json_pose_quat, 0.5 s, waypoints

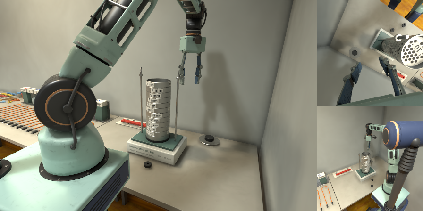R 551 -172 338, -1 1 -100, -63 78 1, 65. Base. Camera -240 -299 465, 90 31 -31, 33 -94 2
{"arm": {"position": [0.551, -0.172, 0.338], "rotation": [0.002, 0.331, -0.943, -0.006], "gripper": 0.065}, "base": [0.000, 0.000, 0.000]}

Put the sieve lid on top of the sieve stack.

{"arm": {"position": [0.609, -0.252, 0.165], "rotation": [0.000, 0.331, -0.944, -0.003]}}
